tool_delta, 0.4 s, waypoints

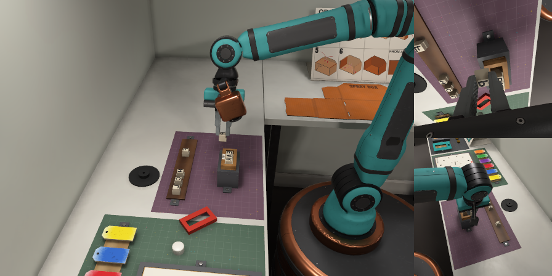R 39 608 878, -4 95 -29, 99 0 -12, 17. Camera 735, -1 58 81, 100 1 0

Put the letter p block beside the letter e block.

R486523526500499500494
